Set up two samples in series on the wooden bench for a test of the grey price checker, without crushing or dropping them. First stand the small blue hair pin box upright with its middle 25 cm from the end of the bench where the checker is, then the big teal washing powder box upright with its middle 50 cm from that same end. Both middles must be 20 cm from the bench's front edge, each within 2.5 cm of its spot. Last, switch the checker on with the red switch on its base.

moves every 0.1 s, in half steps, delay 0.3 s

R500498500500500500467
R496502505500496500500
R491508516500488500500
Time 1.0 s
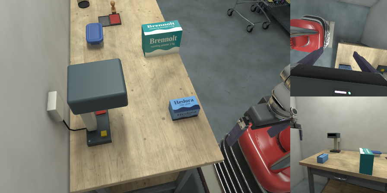C555 R582650316500600500402500480128

R482516528500478500500
R476522541500470500500
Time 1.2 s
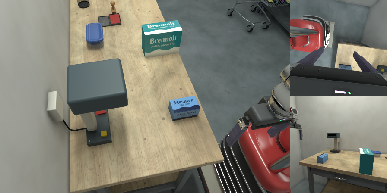C555 R582651316500600500402500480128

R471526545500466500500
R470528547502464501500
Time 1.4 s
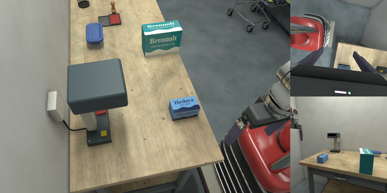C555 R581652318500600500403500475121

R469528549502462501500
R471528550502462501500
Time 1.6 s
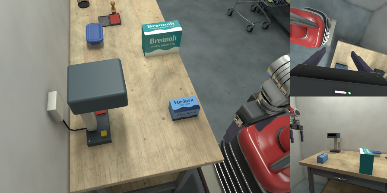C555 R578654322501600499407500464103

R469528549500464500500
R470526547502464501500
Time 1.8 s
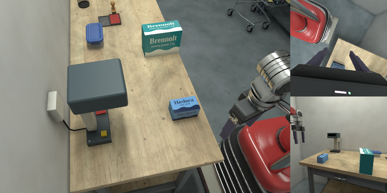C555 R576657326501600499411500455095

R469528549502464501500
R470528547501462503500
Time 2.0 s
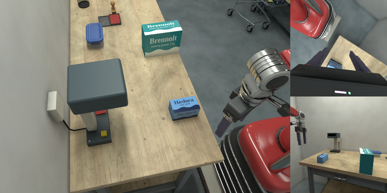C555 R572661332501600500420500440095

R469528549500464500500
R471526550500464500500
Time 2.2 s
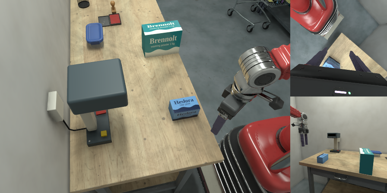C555 R570663336501600500426500433095

R469528549502464501500
R470528547501462503500
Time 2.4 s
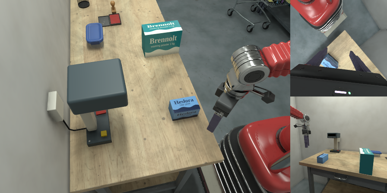C555 R566667342500600500438500421095

R470528547502462501500
R469528549502464501500
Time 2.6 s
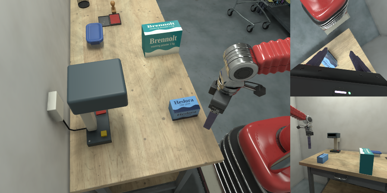C555 R563670347501600499449500414095

R470528547502464501500
R469528549500464500500
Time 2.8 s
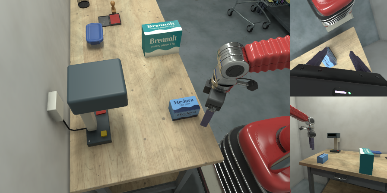C555 R560673352500600499461500408095

R469528549500464500500
R472528548502464501500
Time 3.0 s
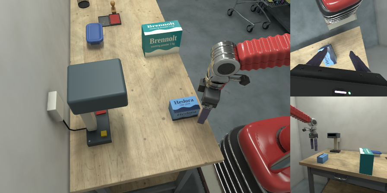C555 R557676357501600500473500404095

R472526548501464503500
R471528545501464503500
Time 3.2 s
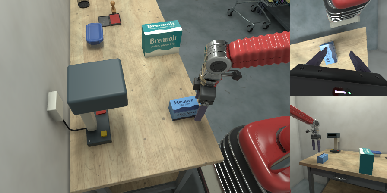C555 R554678360501600500483500401095

R474524540502468501500
R482516530502476501500
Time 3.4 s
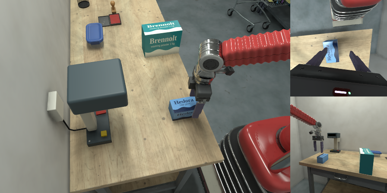C555 R551682366501600500499500400095

R490508518500488500500
hold
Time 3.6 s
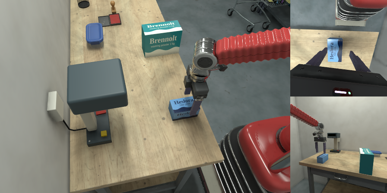C555 R548684370500600500509500400095

hold
R500498500
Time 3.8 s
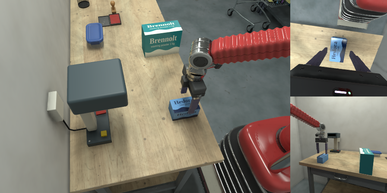C555 R546687374500600500519500402095

hold
hold
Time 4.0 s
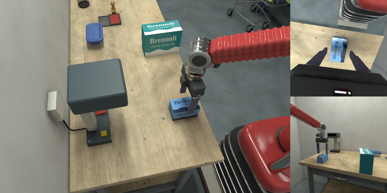C555 R546687374500600500520500402095

R500496500
hold
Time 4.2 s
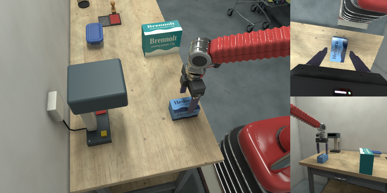C555 R546687374500600500520500402095

hold
hold
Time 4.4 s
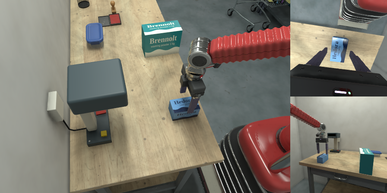C555 R546687374500600500520500402095

R497518497500500500497
R495540496
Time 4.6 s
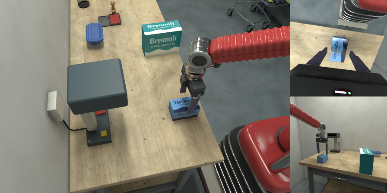C555 R546687374500600500520500402095

R497560497
R498564499
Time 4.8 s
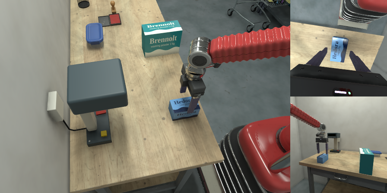C555 R545687374500600500520500402095

R500560500
R500544500501500503497
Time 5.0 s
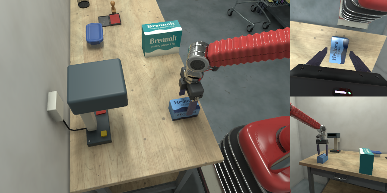C555 R545692374501600500520500402095

R500524500
R500508500500500500497
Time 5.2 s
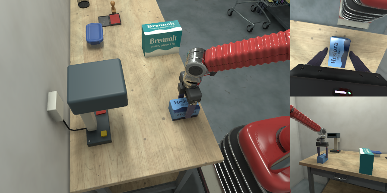C555 R545699374501600500520500402092

hold
R500496500500500500497
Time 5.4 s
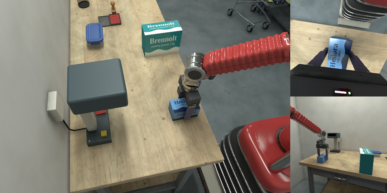C555 R545703374500600500520500402089

hold
R501498498500500500497
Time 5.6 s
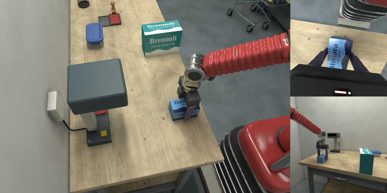C555 R545704374500600500520500402086

hold
R500498500500500500497
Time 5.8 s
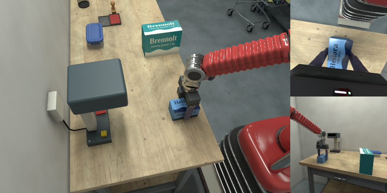C555 R545704374500600500520500402083

hold
R500498500500500500497
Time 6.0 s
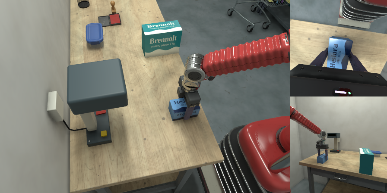C555 R545704374500600500520500402080

hold
R500498500500500500497
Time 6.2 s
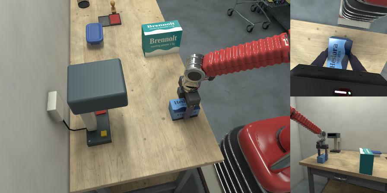C555 R545704374500600500520500402077

hold
R500498500500500500497
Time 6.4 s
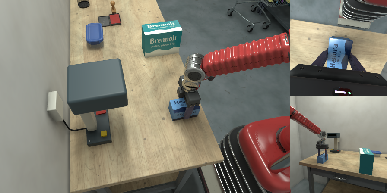C555 R545704374500600500520500402074

hold
R500496500
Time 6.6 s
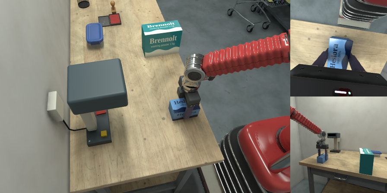C555 R545704374500600500520500402072

R500486500
R500474500
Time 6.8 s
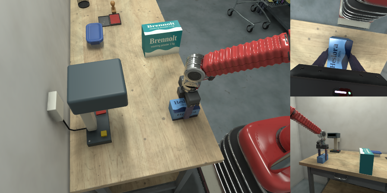C555 R545704374500600500520500402072

R500460500
R500454500
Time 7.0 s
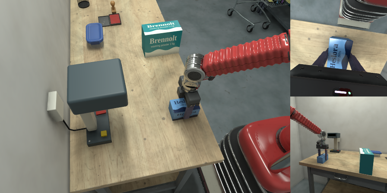C555 R545704374500600500520500402072

R500458500
R503472499
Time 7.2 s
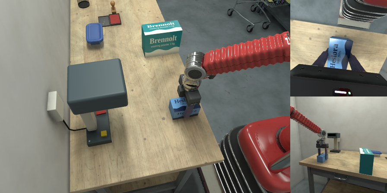C555 R545701374500600500520500402072

R501484498
hold
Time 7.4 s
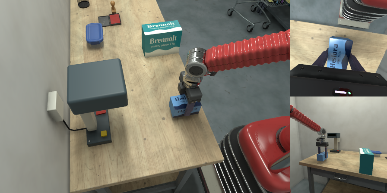C555 R545696374500600500520500402072

hold
hold
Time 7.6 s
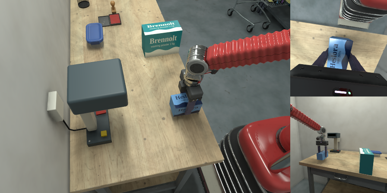C555 R545694374500600500520500402072

R482498496
R460498493
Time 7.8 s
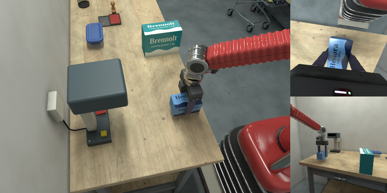C555 R545694374500600500520500402072

R433500486
R417498483
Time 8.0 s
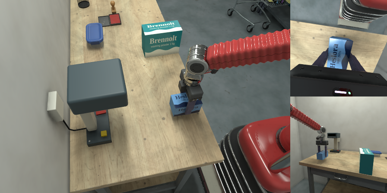C555 R545694374500600500520500402072

R415500483
R425504486
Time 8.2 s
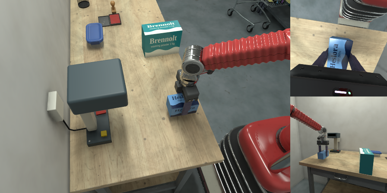C555 R540694373500600500520500402072

R446518491
R468532494499498502500
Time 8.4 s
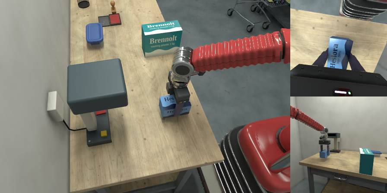C555 R531694371501600500520500402072

R487538496
R496536499
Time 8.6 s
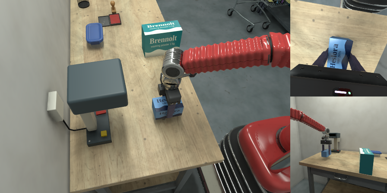C555 R525694370501600500520500402072

R500526500
R500518500500500500520
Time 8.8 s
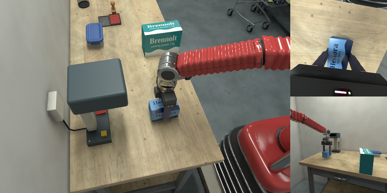C555 R521698369501600500520500402072

hold
hold
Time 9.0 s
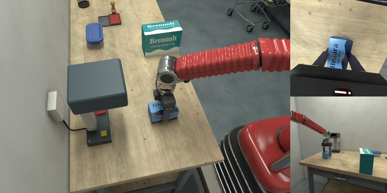C555 R520702369500600500520500402072

hold
hold
